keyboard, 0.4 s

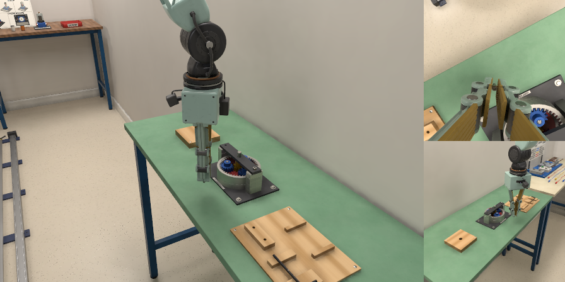R -20 496 754, 0 100 0, 12 0 99, 8. Base. Camera 575, 0 47 88, 100 0 0

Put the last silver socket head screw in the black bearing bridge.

> d9 r14 w24 q32 x8
